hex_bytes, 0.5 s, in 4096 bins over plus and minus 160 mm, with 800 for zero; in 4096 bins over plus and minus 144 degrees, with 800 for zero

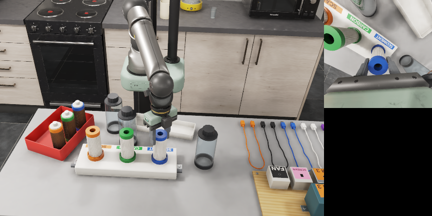R 12 768 866, 0 100 0, 80 0 60, 49. Base. Camera 911, 1 59 81, 100 -2 0

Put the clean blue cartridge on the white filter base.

7FE80180A800800800685800800800
